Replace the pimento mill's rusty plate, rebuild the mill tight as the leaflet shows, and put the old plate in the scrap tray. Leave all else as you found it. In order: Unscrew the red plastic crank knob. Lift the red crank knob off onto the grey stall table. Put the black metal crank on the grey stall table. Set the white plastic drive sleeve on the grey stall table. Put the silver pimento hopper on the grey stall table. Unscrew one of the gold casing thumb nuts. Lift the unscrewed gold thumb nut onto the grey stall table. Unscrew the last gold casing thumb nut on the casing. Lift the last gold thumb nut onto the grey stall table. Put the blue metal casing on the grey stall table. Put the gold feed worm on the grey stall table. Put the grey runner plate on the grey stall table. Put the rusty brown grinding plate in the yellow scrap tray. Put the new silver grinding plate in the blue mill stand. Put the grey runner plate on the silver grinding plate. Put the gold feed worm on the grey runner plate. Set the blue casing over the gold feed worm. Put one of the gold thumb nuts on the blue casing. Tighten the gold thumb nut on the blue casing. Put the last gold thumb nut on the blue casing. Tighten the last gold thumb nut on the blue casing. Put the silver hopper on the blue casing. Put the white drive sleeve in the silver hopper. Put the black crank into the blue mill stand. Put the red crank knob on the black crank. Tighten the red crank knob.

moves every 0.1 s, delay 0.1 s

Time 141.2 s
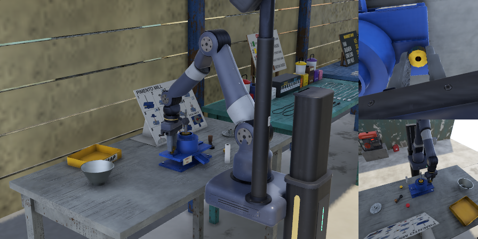C517 R490680734500600500457500410026e533560696

R500500500500448500500
R500500500500447500500
R500500499500447500500
R500500499500447500500
R500500499500447499500
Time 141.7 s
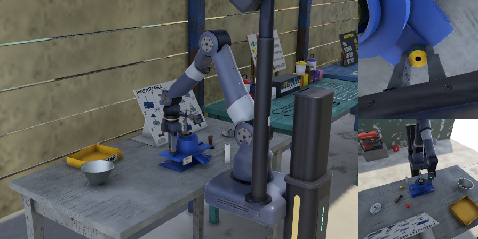C517 R490680734499600500549500413026e533560696

R500500500500447499500
R500500499500448500500
R500500499500446500500
R500500499499446499500
R501500499499447499500
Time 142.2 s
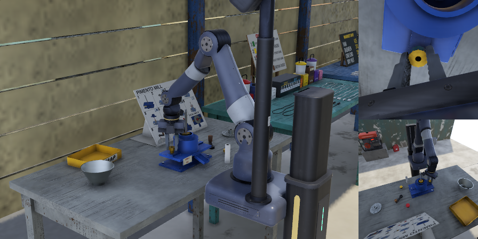C517 R490680734500600500600500495026e533560696

R501500499500447499500
R501500499500448499500
R501500499499447499500
R501500499500447499500
R501500499500447499500
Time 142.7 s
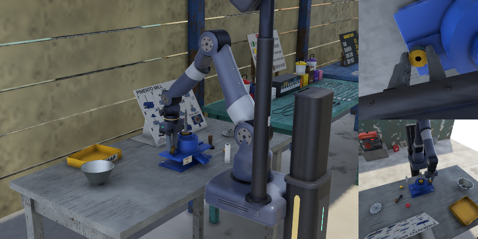C517 R490680734500600500558500581026e533560696

R501500500500447499500
R501500500500447499500
R501500500500447499500
R501500500500447499500
R500500500500451499500
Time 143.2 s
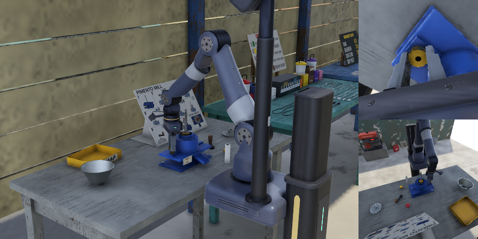C517 R490680734500600500463500593025e533560696

R500500500500469500500
R500501500500489500500
hold
hold
R501501500500500500512
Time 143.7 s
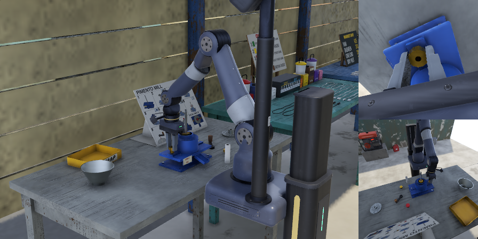C517 R490680734500600500431500573025e533560696

hold
hold
R500500500
R500500500500512500500
R500500499501533500500
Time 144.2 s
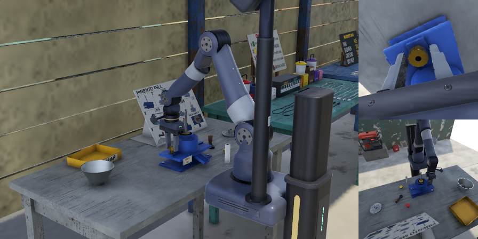C517 R490680734500600500433500574037e533560696

R500501499501548500500
R500501500500552501500
R501501500500553501500
R501500500500552500500
R500500500500554500500
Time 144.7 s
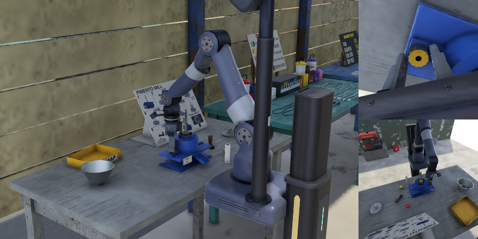C517 R491680734500600500517500599037e533560695

R500501500500553500500
R500501500500553500500
R500501500500552500500
R501501500500552501500
R501500500500553501500
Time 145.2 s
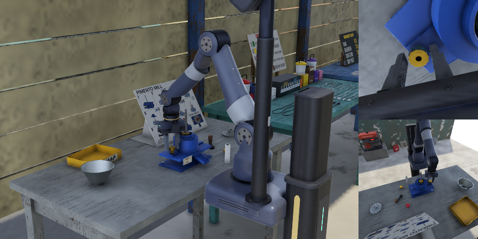C517 R490680734500600500592500539037e533560696

R500500500500554500500
R500501500500554500500
R500501500501553500500
R501500500501552500500
R500500500500553500500
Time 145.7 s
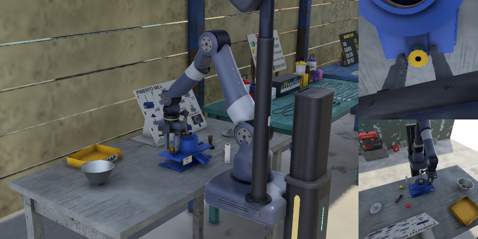C517 R490680734500600500582500443037e533560696

R500501500500553501500
R500501500500553501500
R501500500500554500500
R501500500500553500500
R500501500501553500500
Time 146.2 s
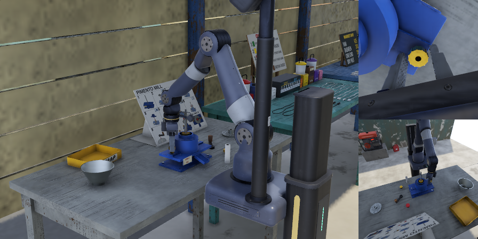C517 R490680734500600500496500400037e533560696

R500501500500540500463
R500501499500519500500
hold
hold
R500500500500500500500
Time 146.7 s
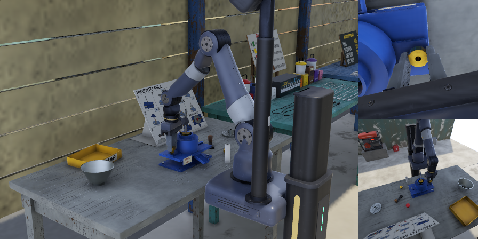C517 R490680734500600500451500413026e533560696

hold
R500500500500488500500
R500500500500467500500
R500500500500452500500
R500500499500447500500
R500500499500447500500
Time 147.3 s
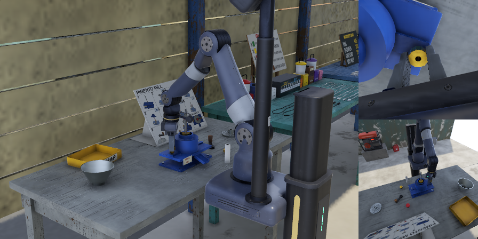C517 R490680734500600500502500400026e533560696

R500500499500447500500
R501500500500447500500
R501500500500447499500
R501500500500447499500
R500500499500447499500
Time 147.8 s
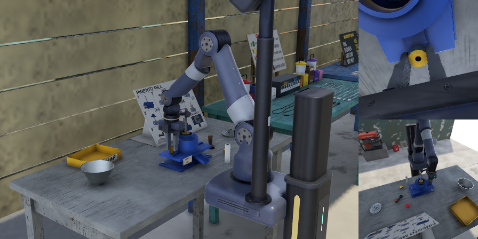C517 R490680734500600500585500447026e533560696

R500500499500447499500
R500500500500447499500
R501500500500446499500
R501500500500446499500
R501500500500448499500
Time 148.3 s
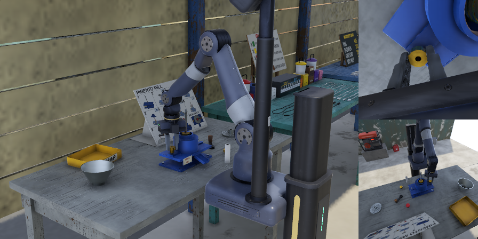C517 R490680734499600500590501544026e533560696

R500500500500448499500
R500500500500447499500
R500500500501447499500
R500500500501447499500
R500500500501447499500
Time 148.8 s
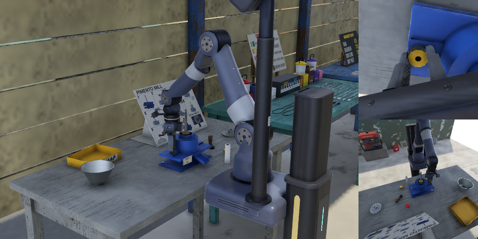C517 R490680734500600500511501599026e533560696

R500500500501448499500
R501499499500447500500
R501498500499459500500
R501499500500480500500
hold
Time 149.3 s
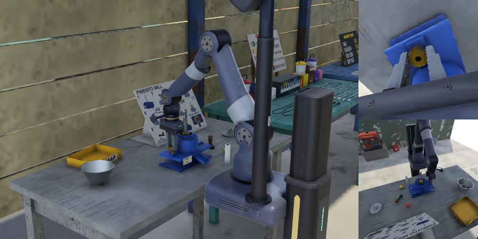C517 R490679734500600500432500574026e533560695

hold
hold
R500490500
R499479500
R493476500
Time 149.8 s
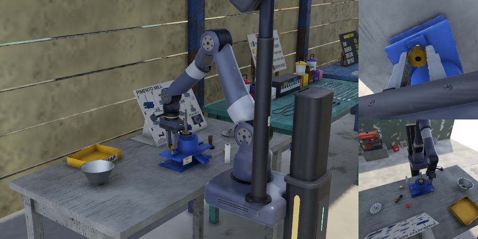C517 R490676734500600500432500573026e534559694

R485481501500499500500
R473495502500498500500
R464511502500498500500
R460522502500497500500
R461525502500496500500
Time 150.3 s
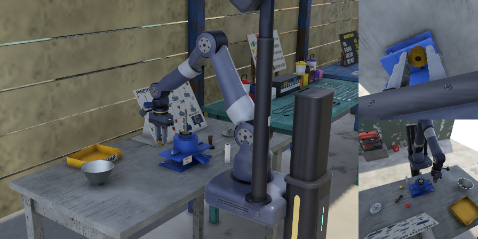C517 R477673734500600500430500571026e530560694

R461527502500497500500
R461528502500497501500
R463529502500497501500
R466529502500497501500
R477527501
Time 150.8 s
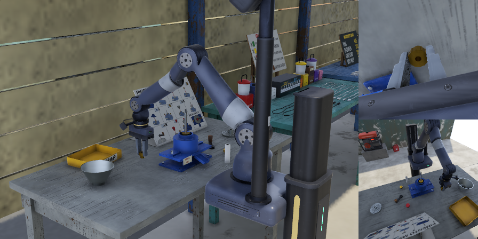C517 R456688735501600500425501567026e512575700

R488523500500499501500
R496517500
R500511500
R501507500
R501505500
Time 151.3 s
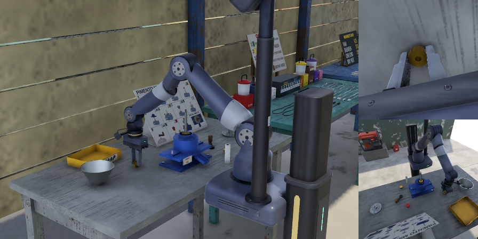C517 R451698736500600500424500565026e505584702

R501504500
hold
hold
R500502500
R500501500500500500520
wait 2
R501500500
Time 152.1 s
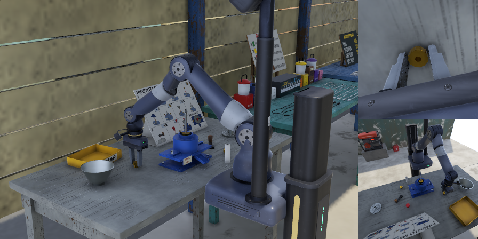C517 R451698736500600500424500565038e505584703

hold
hold
hold
R500489500
R502476500501500499538
R511467502504499497500
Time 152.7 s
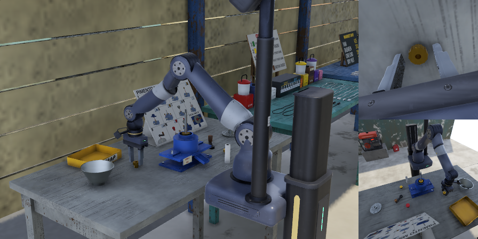C517 R451694736500600500424500565046e506583702

R523465503507499494500
R535467505512498490500
R544471507516497486500
R547474508519497484500
R548475509520497484500
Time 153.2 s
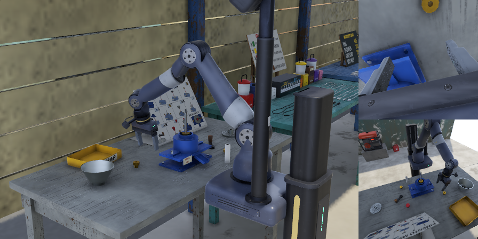C517 R468677738517596521422500563084e515570695

R547473508521496484500
R547471508520496484500
R544470507518497486500
R538473506514498490500
R530478504509499493500
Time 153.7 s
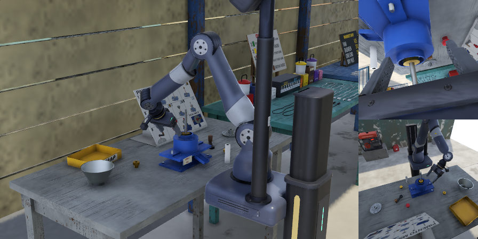C517 R492662743537576554418499558084e524561685

R520486502504500496500
R511493501502500498500
hold
R501501500
hold
hold
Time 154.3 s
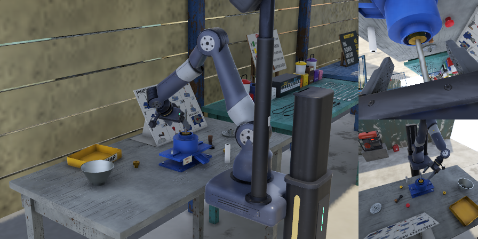C517 R499656744540570558418500557084e530557683

hold
R506510508
R512520516
R515524519
R514523517
R510517513
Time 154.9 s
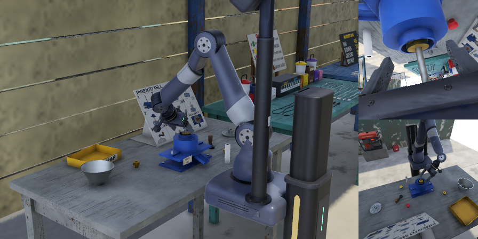C517 R504664750541570558418500557084e528559687

R507511509
R504506504
hold
hold
R500500500499500501460
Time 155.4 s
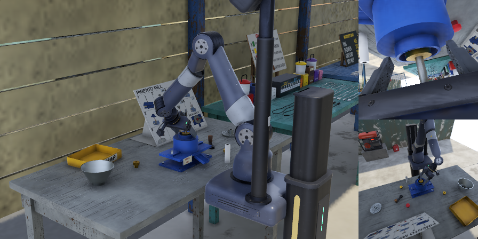C517 R507668753541570558418500557084e526561691

R500500500499500501460
R500500500500500500460
R500501500500500500460
R501501500500500500460
R501501500500500500490
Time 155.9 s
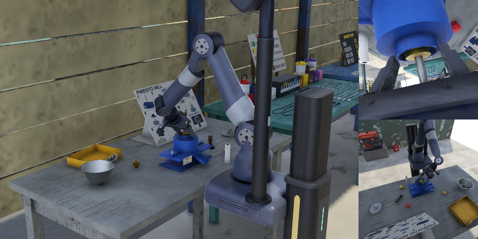C517 R506668753540571558418500557065e527561691

R501501500500500500490
R501501500500500500490
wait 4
R501493500
R501482500
R500465500501500500500
R499452500
R499445500
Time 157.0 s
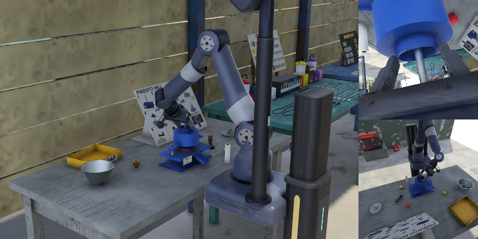C517 R507658753540571558418500557065e531558688

R500444501
R500443501
R500444501
R500445501
R499447499
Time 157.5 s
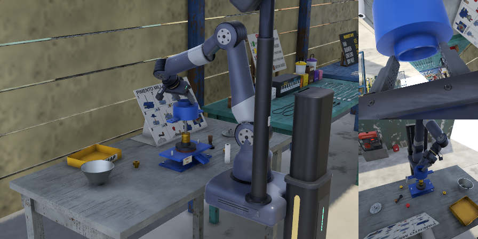C517 R506627753540571558418500557065e546551679

R494457489
R488469477501498500500
R481483465501494500500
R476496458501492500500
R474507454501490500500
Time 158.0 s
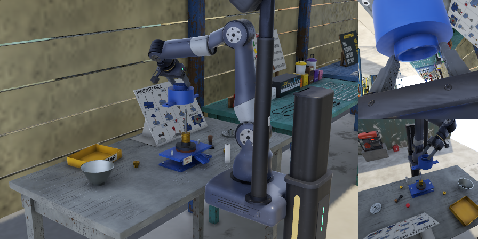C517 R500610742536571560415500552065e552549672

R474515455500489500500
R476520457499488500500
R476525458500487500500
R476529459500486500500
R477531461500485499500
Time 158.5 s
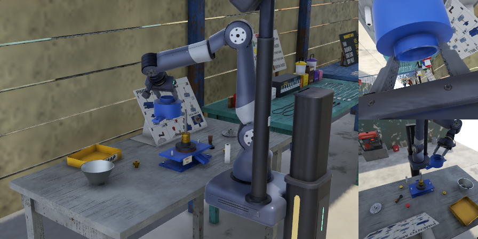C517 R487620718522570567405499532065e552548667

R478533462500485500500
R478534463499485500500
R478536463499484500500
R479537463500484500500
R480538464500485500500
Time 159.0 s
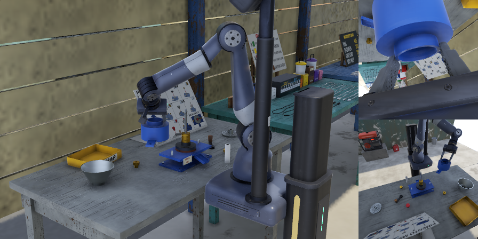C517 R474637698502571571400499504065e544550663

R480539464500485500500
R480539465500486500500
R481538465499487499500
R482539465499487499500
R482540466500488500500
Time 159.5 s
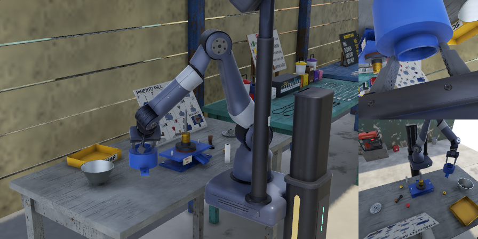C517 R463658678484571569403500478065e530555655

R483541468500490500500
R484541470499492500500
R489536478499495500500
R493529486
R498519494
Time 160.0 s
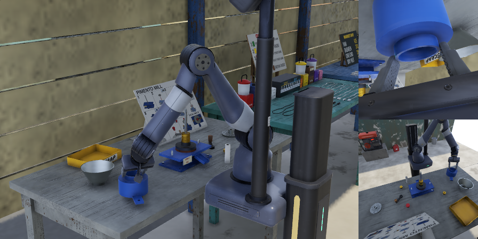C517 R455679663474571566407500464065e515567643

R500512498
R501507500
R501504501
R501503501
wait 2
R501504501500500500519
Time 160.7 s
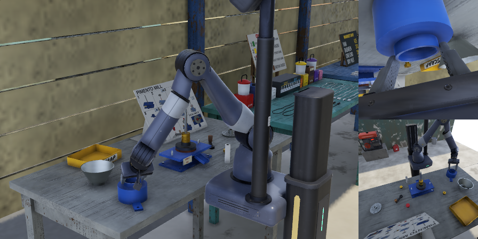C517 R454683662474571566407500464065e511571641

hold
hold
hold
hold
hold
